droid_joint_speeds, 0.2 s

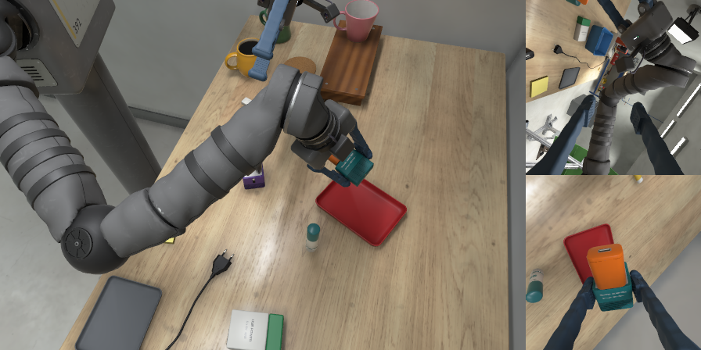R joints 56 49 -40 96 95 -102 111, 654 -321 178, 46 17 -87, 62 64 45, 49. L joints 61 6 -46 83 -95 81 34, 491 -200 326, -30 -92 -25, 19 -31 93, 56. Camera 531 -702 748, -6 53 -84, 100 2 -6

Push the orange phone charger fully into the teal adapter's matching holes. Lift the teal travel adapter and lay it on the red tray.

[0.24, -0.43, -0.43, -0.58, -0.34, -0.40, -0.08, 0.68, 0.01, 0.02, 0.01, -0.01, 0.01, 0.02, -0.02, 0.55]
